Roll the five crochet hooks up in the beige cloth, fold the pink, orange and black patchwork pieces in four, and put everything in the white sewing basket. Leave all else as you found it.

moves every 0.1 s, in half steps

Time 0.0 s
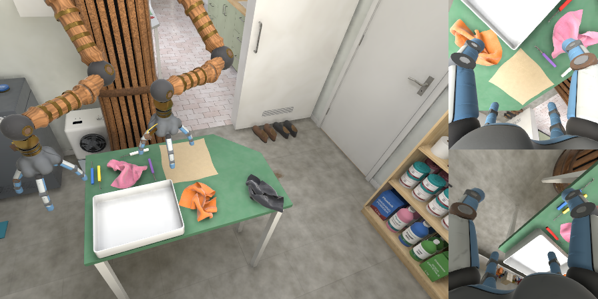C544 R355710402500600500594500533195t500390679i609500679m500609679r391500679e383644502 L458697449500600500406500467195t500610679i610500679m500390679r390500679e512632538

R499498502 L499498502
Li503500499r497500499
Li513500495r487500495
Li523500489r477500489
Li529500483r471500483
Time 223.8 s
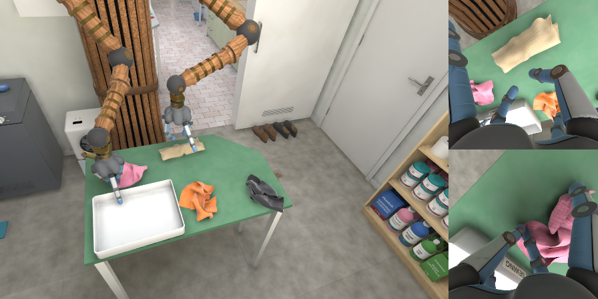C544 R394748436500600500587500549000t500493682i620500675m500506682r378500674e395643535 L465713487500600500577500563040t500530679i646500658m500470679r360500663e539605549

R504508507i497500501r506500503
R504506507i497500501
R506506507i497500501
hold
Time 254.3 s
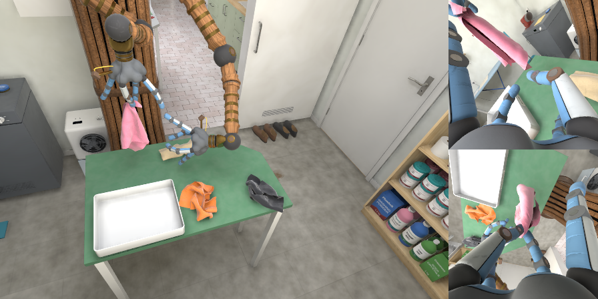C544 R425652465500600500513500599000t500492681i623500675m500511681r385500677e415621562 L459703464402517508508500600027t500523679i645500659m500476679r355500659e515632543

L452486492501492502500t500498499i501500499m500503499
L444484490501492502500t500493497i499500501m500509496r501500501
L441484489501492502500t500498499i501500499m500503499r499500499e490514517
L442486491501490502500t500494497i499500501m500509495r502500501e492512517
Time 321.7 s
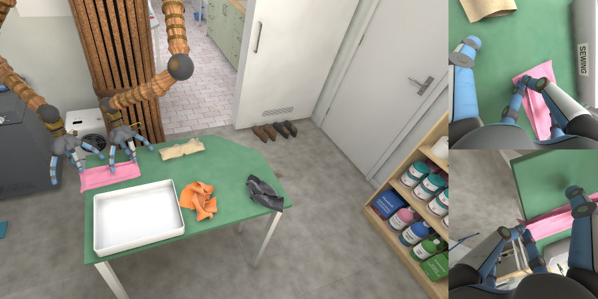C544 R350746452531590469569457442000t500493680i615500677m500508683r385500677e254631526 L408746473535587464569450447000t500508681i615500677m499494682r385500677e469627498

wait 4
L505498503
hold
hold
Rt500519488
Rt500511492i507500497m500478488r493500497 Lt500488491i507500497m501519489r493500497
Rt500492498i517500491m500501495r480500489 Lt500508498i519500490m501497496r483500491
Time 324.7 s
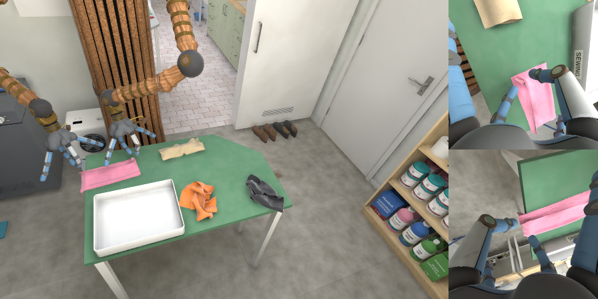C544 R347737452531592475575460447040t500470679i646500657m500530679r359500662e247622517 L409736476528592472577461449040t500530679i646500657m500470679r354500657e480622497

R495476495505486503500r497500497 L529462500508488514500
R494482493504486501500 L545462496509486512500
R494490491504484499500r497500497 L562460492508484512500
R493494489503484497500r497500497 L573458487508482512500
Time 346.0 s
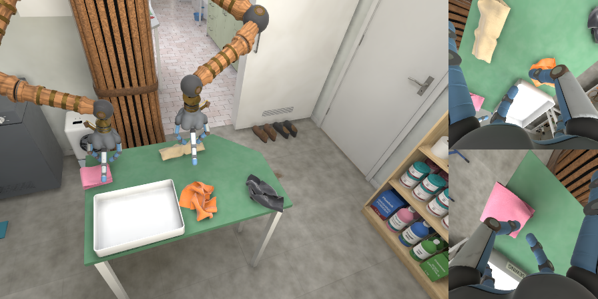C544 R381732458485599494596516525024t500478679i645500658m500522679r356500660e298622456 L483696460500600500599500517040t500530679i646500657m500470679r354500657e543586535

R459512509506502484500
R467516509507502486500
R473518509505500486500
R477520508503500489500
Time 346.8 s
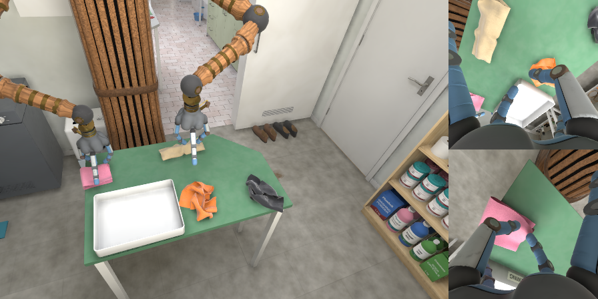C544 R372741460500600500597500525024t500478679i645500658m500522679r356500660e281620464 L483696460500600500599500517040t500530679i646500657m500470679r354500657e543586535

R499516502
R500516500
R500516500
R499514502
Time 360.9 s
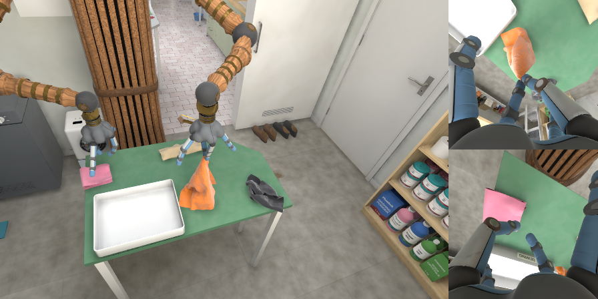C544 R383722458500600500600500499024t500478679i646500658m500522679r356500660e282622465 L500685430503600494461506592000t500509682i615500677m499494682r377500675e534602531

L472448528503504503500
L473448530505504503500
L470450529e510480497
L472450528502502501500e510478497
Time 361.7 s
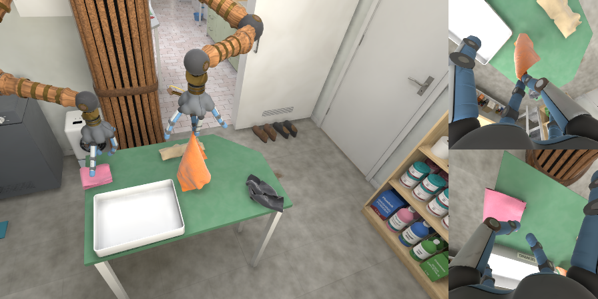C544 R383722458500600500600500499024t500478679i646500658m500522679r356500660e282622465 L489665441501600498465503594000t500509682i615500677m499494682r377500675e540595535

L471450531504502501500e502488493
L471454531502504501500e505486495
L471460531502502501500
L471466531
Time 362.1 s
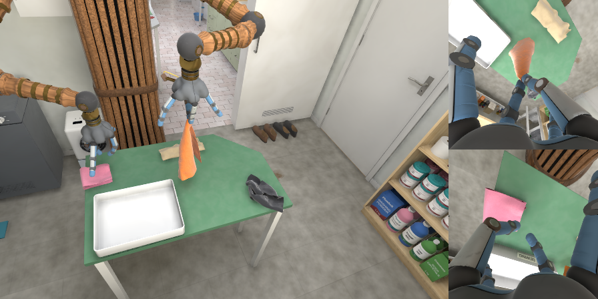C544 R383722458500600500600500499024t500478679i646500658m500522679r356500660e282622465 L483655448500600499466501594000t500509682i615500677m499494682r377500675e541592535

L470472535
L470474535
L470474535e501492498
L470474535e509472494
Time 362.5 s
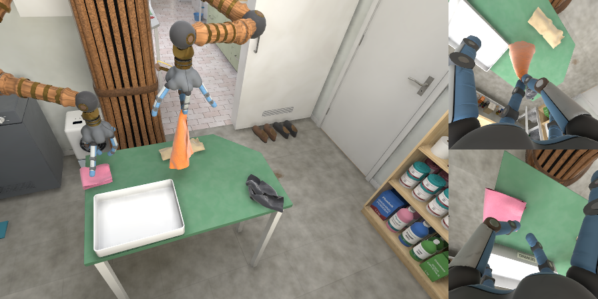C544 R383722458500600500600500499024t500478679i646500658m500522679r356500660e282622465 L476648456500600499466501594000t500509682i615500677m499494682r377500675e542591536

L470476535e514456492
L470476535e508466492
L468474536e502486493
L471476533
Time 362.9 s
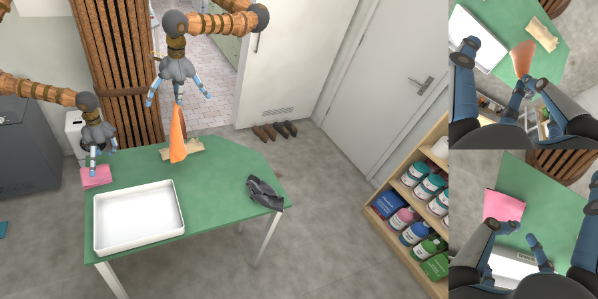C544 R383722458500600500600500499024t500478679i646500658m500522679r356500660e282622465 L469643463500600499466501594000t500509682i615500677m499494682r377500675e544585535

L483486521
hold
hold
hold
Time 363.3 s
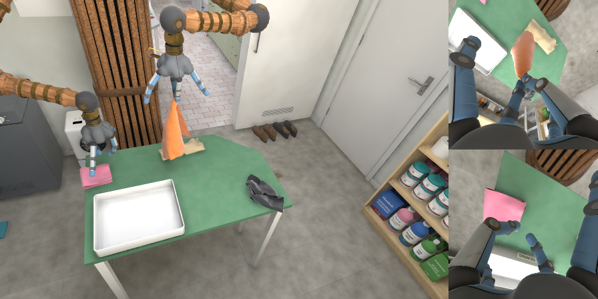C544 R383722458500600500600500499024t500478679i646500658m500522679r356500660e282622465 L468642464500600500466500594000t500509682i615500677m499494682r377500675e544585535

L499498502
hold
hold
hold
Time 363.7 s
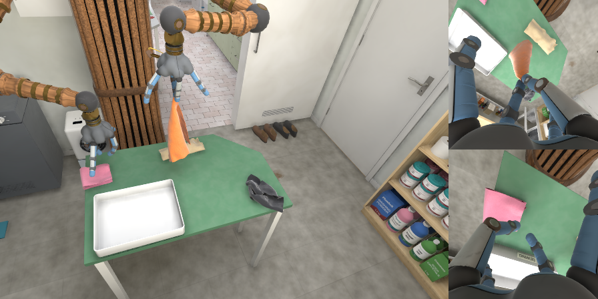C544 R383722458500600500600500499024t500478679i646500658m500522679r356500660e282622465 L468642465500600500466500594000t500509682i615500677m499494682r377500675e544585535

L487490514e504474491
L478482525e509450487
L480482524e505462488
L486488516e503486495
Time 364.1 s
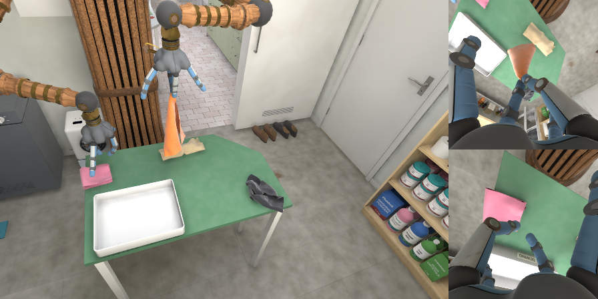C544 R383722458500600500600500499024t500478679i646500658m500522679r356500660e283622465 L465639468500600500466500594000t500509682i615500677m499494682r377500675e545578533

hold
hold
hold
L499498502
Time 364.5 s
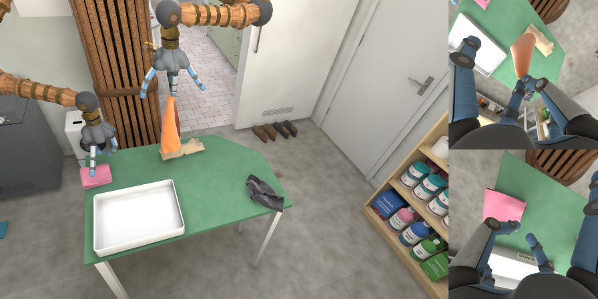C544 R383722458500600500600500499024t500478679i646500658m500522679r356500660e282622465 L464639469500600500466500594000t500509682i615500677m499494682r377500675e545577533

hold
hold
hold
hold
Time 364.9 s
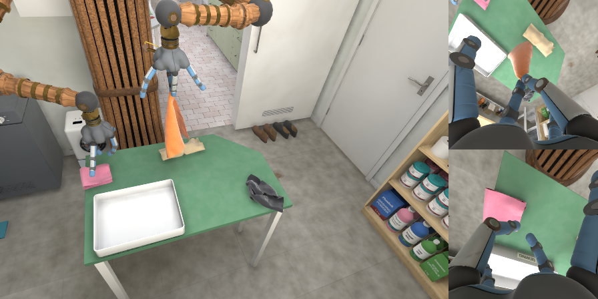C544 R383722458500600500600500499024t500478679i646500658m500522679r356500660e282622465 L464639469500600500466500594000t500509682i615500677m499494682r377500675e545577533

hold
hold
hold
hold
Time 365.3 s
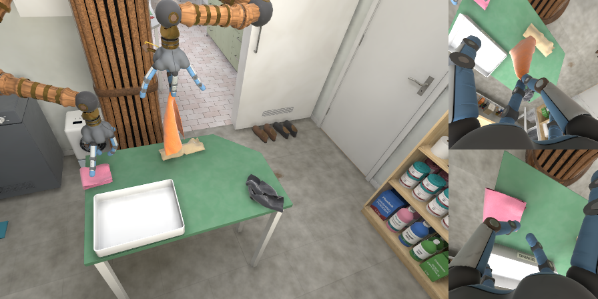C544 R383722458500600500600500499024t500478679i646500658m500522679r356500660e282622465 L464639469500600500466500594000t500509682i615500677m499494682r377500675e545577533

hold
hold
hold
hold
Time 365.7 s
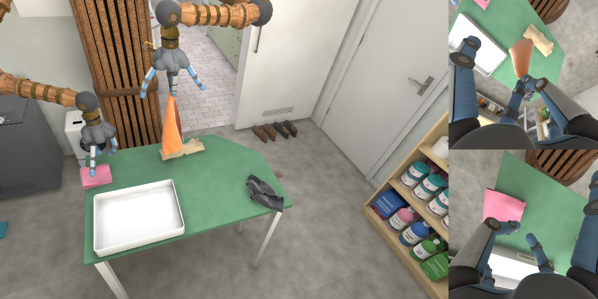C544 R383722458500600500600500499024t500478679i646500658m500522679r356500660e282622465 L464639469500600500466500594000t500509682i615500677m499494682r377500675e545577533

hold
hold
hold
hold
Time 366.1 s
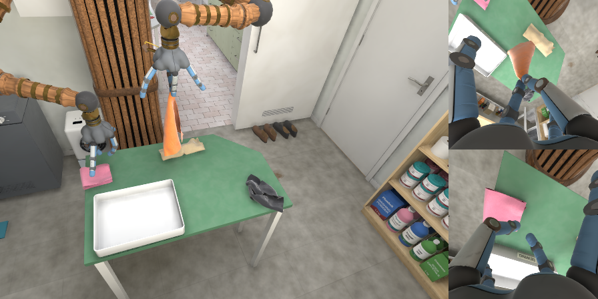C544 R383722458500600500600500499024t500478679i646500658m500522679r356500660e282622465 L464639469500600500466500594000t500509682i615500677m499494682r377500675e545577533

hold
hold
hold
hold
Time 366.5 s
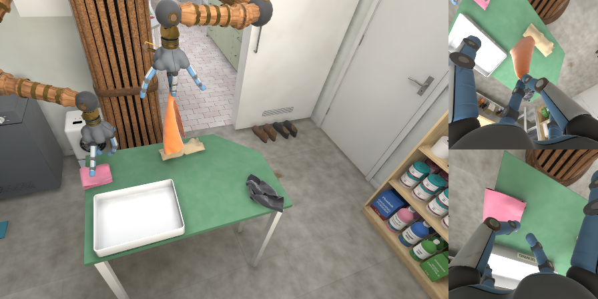C544 R383722458500600500600500499024t500478679i646500658m500522679r356500660e282622465 L464639469500600500466500594000t500509682i615500677m499494682r377500675e545577533

hold
hold
hold
hold
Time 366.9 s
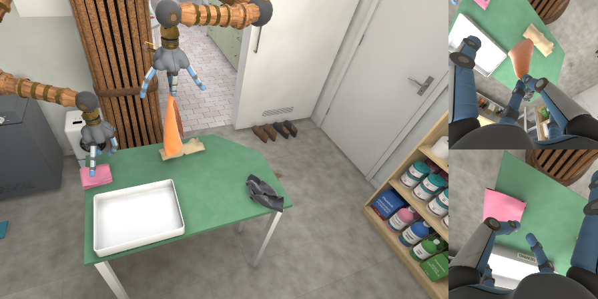C544 R383722458500600500600500499024t500478679i646500658m500522679r356500660e282622465 L464639469500600500466500594000t500509682i615500677m499494682r377500675e545577533

hold
hold
hold
hold
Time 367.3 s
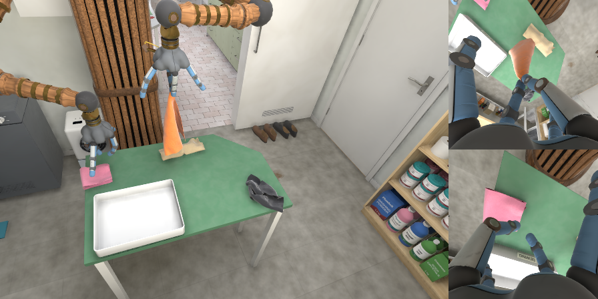C544 R383722458500600500600500499024t500478679i646500658m500522679r356500660e282622465 L464639469500600500466500594000t500509682i615500677m499494682r377500675e545577533

hold
hold
hold
hold
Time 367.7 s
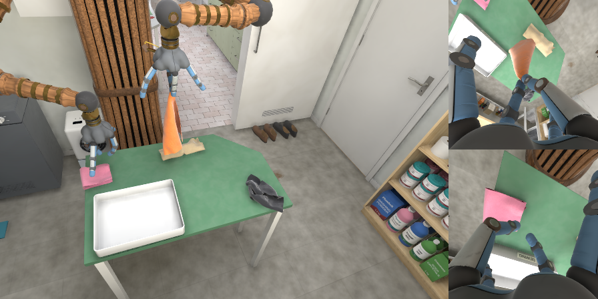C544 R383722458500600500600500499024t500478679i646500658m500522679r356500660e282622465 L464639469500600500466500594000t500509682i615500677m499494682r377500675e545577533

hold
hold
hold
hold
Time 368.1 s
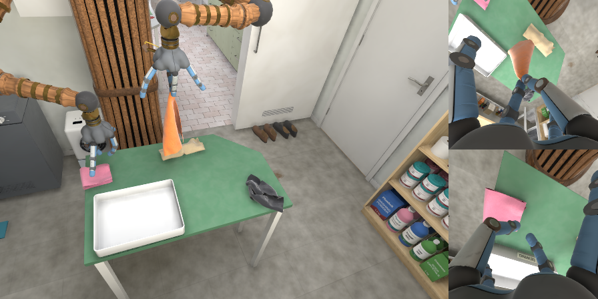C544 R383722458500600500600500499024t500478679i646500658m500522679r356500660e282622465 L464639469500600500466500594000t500509682i615500677m499494682r377500675e545577533

hold
hold
hold
hold
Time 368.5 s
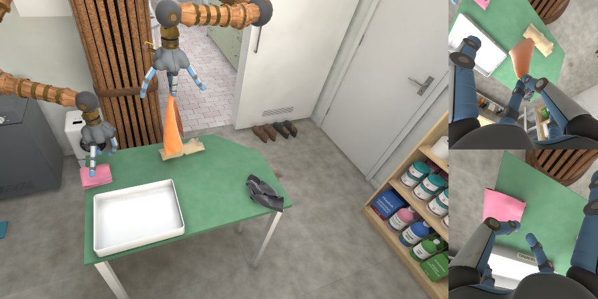C544 R383722458500600500600500499024t500478679i646500658m500522679r356500660e282622465 L464639469500600500466500594000t500509682i615500677m499494682r377500675e545577533

hold
hold
hold
hold
hold
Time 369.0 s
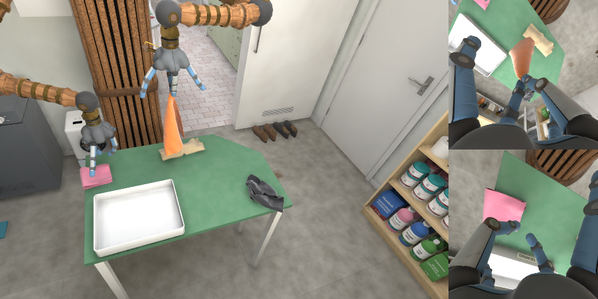C544 R383722458500600500600500499024t500478679i646500658m500522679r356500660e282622465 L464639469500600500466500594000t500509682i615500677m499494682r377500675e545577533

hold
hold
hold
hold
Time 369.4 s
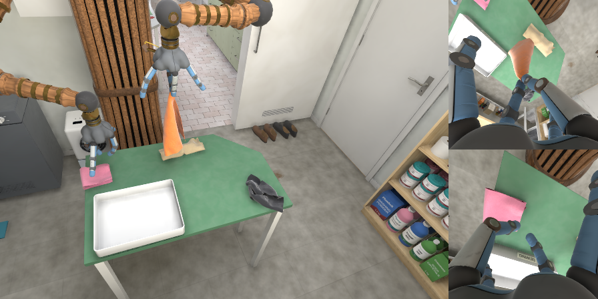C544 R383722458500600500600500499024t500478679i646500658m500522679r356500660e282622465 L464639469500600500466500594000t500509682i615500677m499494682r377500675e545577533

hold
hold
hold
hold
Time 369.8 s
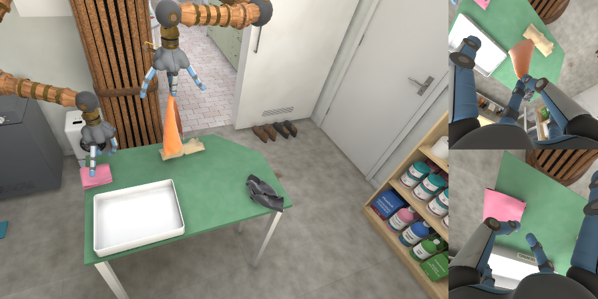C544 R383722458500600500600500499024t500478679i646500658m500522679r356500660e282622465 L464639469500600500466500594000t500509682i615500677m499494682r377500675e545577533

hold
hold
hold
hold
hold
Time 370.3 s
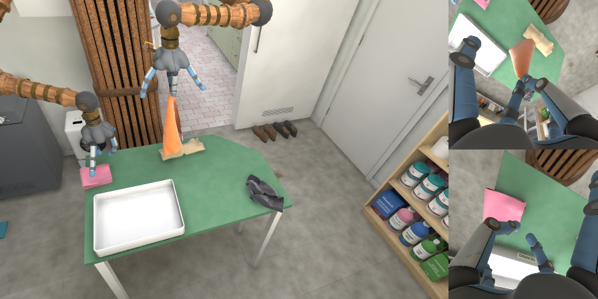C544 R383722458500600500600500499024t500478679i646500658m500522679r356500660e282622465 L464639469500600500466500594000t500509682i615500677m499494682r377500675e545577533

R500498500501502498500t500497500m500503500 L499498502500506500500
R500496500503506495500 L499498502500512500500
R502492499504508493500 L499500502500518500500
R504490499506512490500 L500500500500526500500
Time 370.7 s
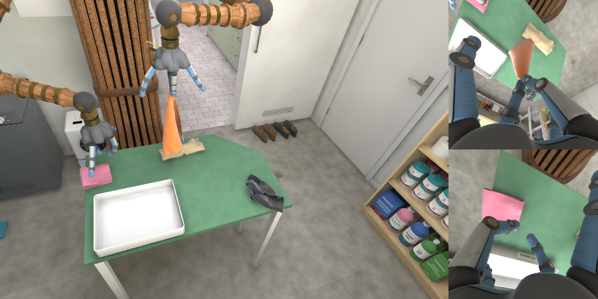C544 R383721458504600502600497495029t500475679i646500658m500524679r356500660e281622466 L464639469500600500474500597000t500509682i615500677m499494682r377500675e545577533

R503490497507514488500 L500498500500530500500
R506488498508514485500 L500498500500532500500
R505488497508514485500 L500498500500534500500
R505488497507516488500 L500498500500534500500
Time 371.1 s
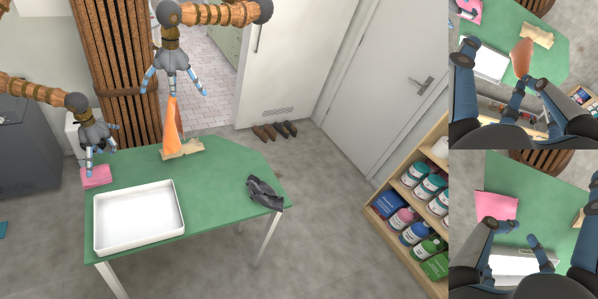C544 R385719457514599507598488484030t500475679i646500658m500525679r356500660e276623471 L465639468500600500498500600000t500509682i615500677m499494682r377500675e546575533

R504488499507516488500 L498498501500532500500e500486494
R506488500508514485500 L500500500500532500500
R505490497508514485500 L499498498500534500500
R503490497509514487500 L499498498500534500500
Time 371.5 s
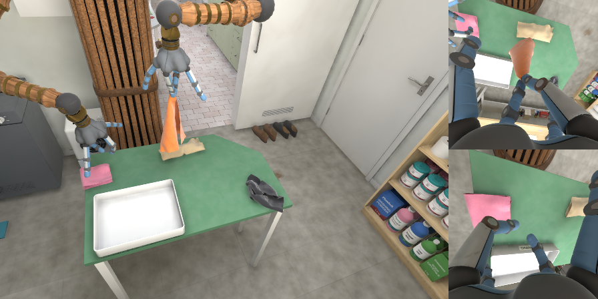C544 R387717456524596511594479472030t500475679i646500658m500525679r356500660e272625477 L465639467500600500524500597000t500509682i615500677m499494682r377500675e546573532

R503488497507514488500 L500498500500532500500
R505488497507516486500 L500500500498532501500
R508488498508516485500 L500498500498534501500e501484496
R506490500509514487500 L500498500500534500500
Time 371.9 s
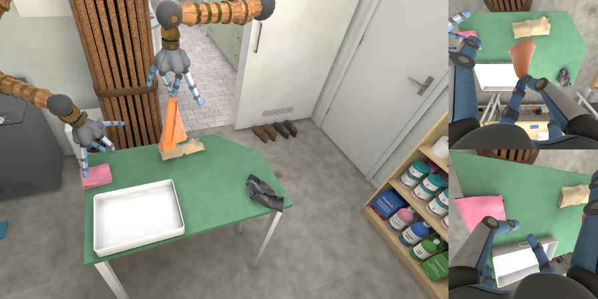C544 R388715455534593513588473461030t500475679i646500658m500525679r356500660e268626483 L465639467500600500545500589000t500510682i615500677m499495682r377500675e546570532

R510490499511512487500 L500498500500532500500
R512490499512510484500 L500498500500532500500
R516492498514510484500 L502498499499534498500
R518492499517508485500 L502500499500534500500
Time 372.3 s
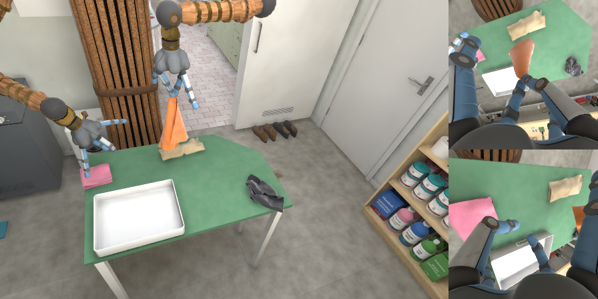C544 R391712455545588517581468451030t500475679i646500658m500525679r356500660e267629487 L465639466500600500566500575000t500510682i615500677m499495682r377500675e547568531

R518492499517508485500 L500500500500532500500
R518492499516508483500 L500498500500532500500
R518492499516506483500 L500498500500534500500
R519492501516506483500 L501498502500534500500e501488498
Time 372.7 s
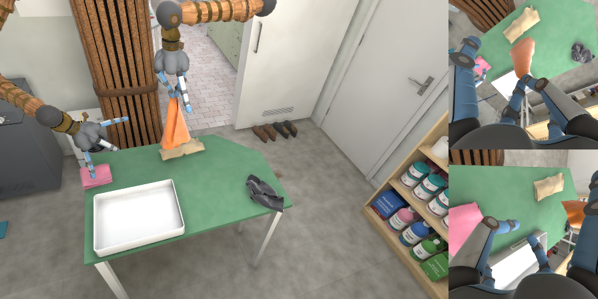C544 R396710455557578526573466441030t500475679i646500658m500525679r356500660e269632490 L465639465500600500585500553000t500510682i615500677m499495682r377500675e547567531

R518492499515508486500 L500498500500532500500
R518492499515508486500 L500498500500532500500
R519492501517508485500 L500500500500534500500
R518492499516508483500 L500500500498534501500
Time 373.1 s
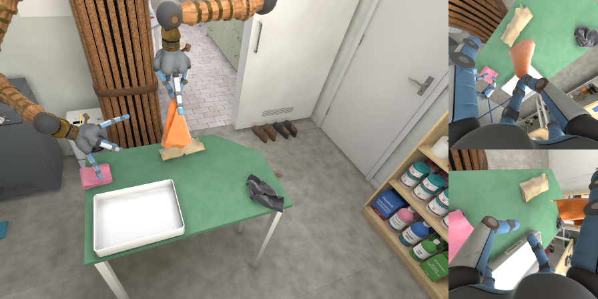C544 R401708454567567532566466433030t500475679i646500658m500525679r356500660e272636493 L465639465500600500595500530000t500510682i615500677m499495682r377500675e547565530

R519492501516508483500 L500498500498532501500
R519492501517508485500 L500498500499532498500e500486494
R519492501517508485500 L500498500499534498500
R518494499517506485500 L500498500500534500500
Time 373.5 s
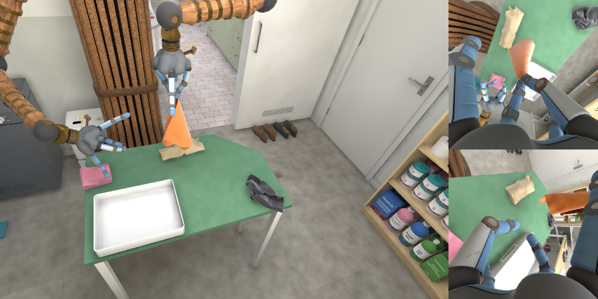C544 R406706454576554535558468425030t500475679i646500658m500525679r356500660e277641497 L466639464500600500600500505000t500510682i615500677m499495681r377500675e547562529

R521496501517504485500 L500498500500534500500
R523496502517504485500 L500498500500532500500
R526498503517502487500 L500500500500532500500
R526500505518500489500 L500500500500534500500
